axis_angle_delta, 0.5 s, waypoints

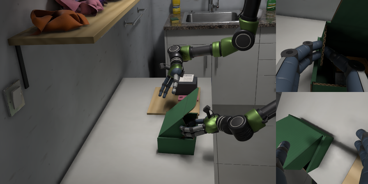R 508 -202 155, 42 54 -73, 27 -84 -47, 126, tips 0 -72 146, 12 71 147, -12 71 147. L 490 85 118, 92 -29 -26, -29 -96 4, 0, tips 0 9 144, 12 -7 146, -12 -7 146. Base. Camera 719 1266 822, -4 -91 -40, -99 8 -8

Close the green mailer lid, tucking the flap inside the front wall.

right position: 3.9 10.6 -3.9; rotation: -0.16 0.77 0.61 27.5; gripper: 12.5; thumb: 0.0 0.0 0.0; index: 0.0 0.0 0.0; middle: 0.0 0.0 0.0
left position: 0.0 0.0 -0.1; rotation: 0.23 0.95 0.19 0.6; thumb: 0.0 -0.9 -0.4; index: 0.0 0.7 -0.2; middle: 0.0 0.9 -0.4
base: 0.0 0.0 0.0
